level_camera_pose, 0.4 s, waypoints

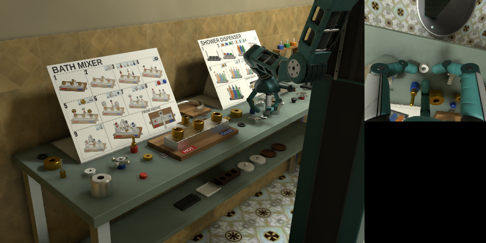R 321 507 1316, -1 100 0, -89 -1 -46, 33, tips 0 -25 136, 21 12 136, -21 12 136. Base. Camera 526, 0 38 92, 100 -1 0
R580627579499600500411499454033t500500500i500500500m500500500 B500500500

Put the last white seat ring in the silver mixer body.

R580631579i499500500
